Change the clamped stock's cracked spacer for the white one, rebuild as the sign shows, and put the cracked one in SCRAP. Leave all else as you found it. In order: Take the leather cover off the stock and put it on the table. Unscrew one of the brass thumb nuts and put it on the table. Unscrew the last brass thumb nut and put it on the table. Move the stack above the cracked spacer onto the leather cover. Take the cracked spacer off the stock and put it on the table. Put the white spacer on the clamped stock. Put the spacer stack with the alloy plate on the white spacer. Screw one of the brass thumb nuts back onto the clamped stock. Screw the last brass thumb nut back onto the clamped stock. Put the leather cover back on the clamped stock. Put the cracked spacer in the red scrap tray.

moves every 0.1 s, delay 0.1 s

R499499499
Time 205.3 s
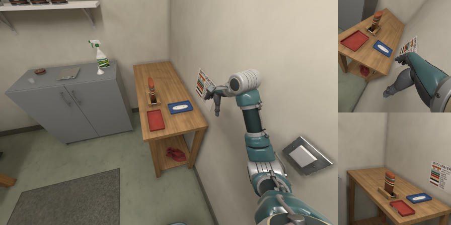C546 R552609365499600500479500598096t515488623i521606624m504606625r487607622l472604602e582616286 E488546

B501501499
B502504498
B504508495
B506512492
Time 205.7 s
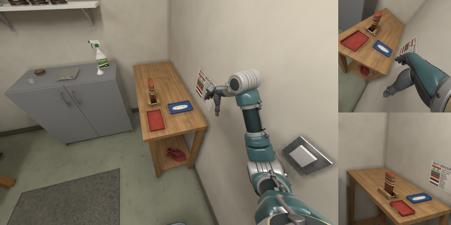C546 R552609365499600500479500598096t515488623i521606624m504606625r487607622l472604602e582616286 E488546

B508515489
B510519487
B513523485
B515527482
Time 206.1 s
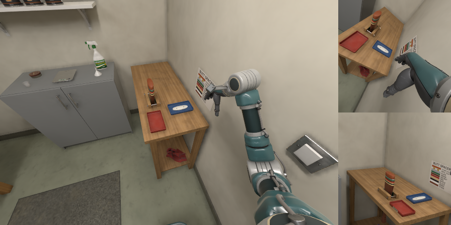C546 R552609365499600500479500598096t515488623i521606624m504606625r487607622l472604602e582616286 E488546

B517530480
B518533477
B520536475
B522539473
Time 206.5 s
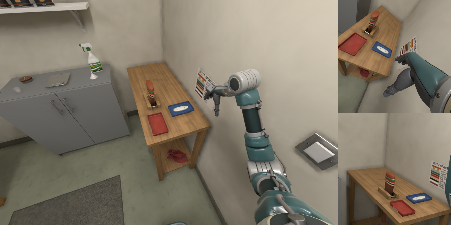C546 R552609365499600500479500598096t515488623i521606624m504606625r487607622l472604602e583616286 E488546

B524542471
B525545469
B527548467
B529550466
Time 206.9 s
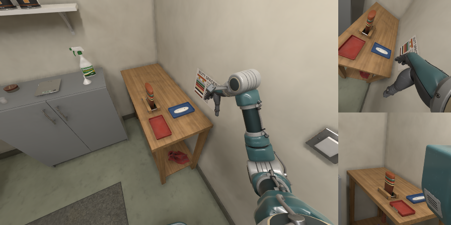C546 R552609365499600500479500598096t515488623i521606624m504606625r487607622l472604602e582616286 E488546

B531552464
R499500499 B532555462
B533557460
B534559459
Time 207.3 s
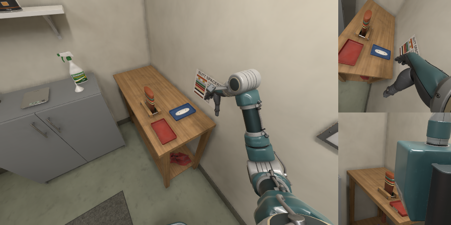C546 R552609365499600500479500598096t515488623i521606624m504606625r487607622l472604602e584616286 E488546

B535561458
B535562457
B536563457
B537564456
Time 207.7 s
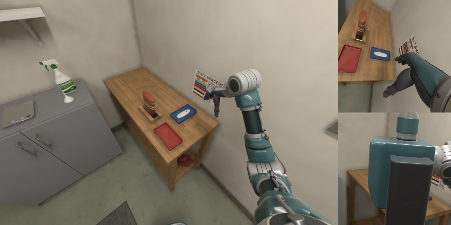C546 R550609362499600500479500598096t515488623i521606624m504606625r487607622l472604602e583617284 E488546

B539565455
B539566454
B539566455
B538567456
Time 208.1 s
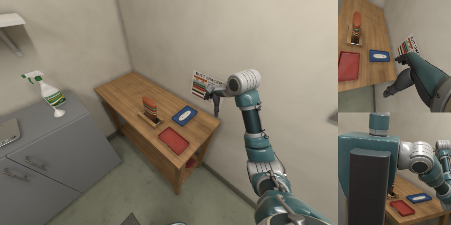C546 R549609363499600500479499598096t515488623i521606624m504606625r487607622l472604602e579617285 E488546

B538567455
B539567453
B539567451
B538566452
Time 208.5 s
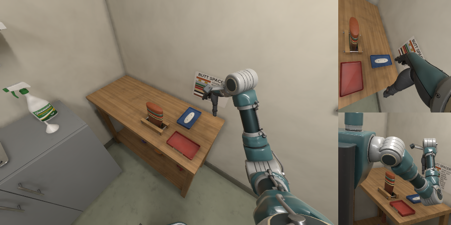C546 R550609362500600499479500598096t515488623i521606624m504606625r487607622l472604602e583617283 E488546

B537563455
B536562457
B537561458
B536560459
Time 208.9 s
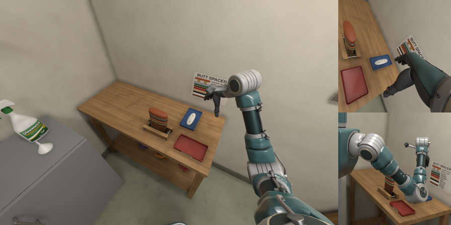C546 R551609362499600500479500598096t515488623i521606624m504606625r487607622l472604602e583617283 E488546

B535559459
B533558460
B532556462
B531553463
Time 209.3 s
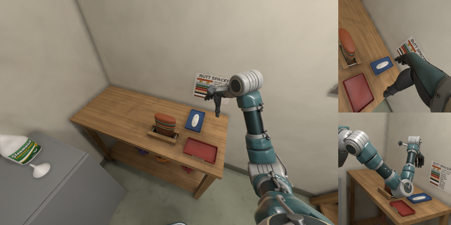C546 R553609361500600500479500598096t515488623i521606624m504606625r487607622l472604602e587617280 E488546

B529550464
B528548466
B526546469
B524544471
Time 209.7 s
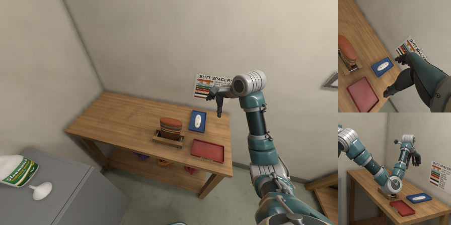C546 R555608362500600501479499598096t515488623i521606624m504606625r487607622l472604602e587617284 E488546

B523541473
B521537474
B519534476
B516530479
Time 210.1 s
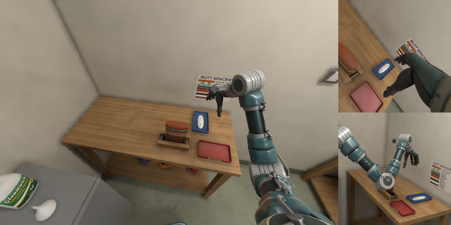C546 R555609363499600500479500598096t515488623i521606624m504606625r487607622l472604602e588617283 E488546

B515527481
B513524484
B511520486
B509516489
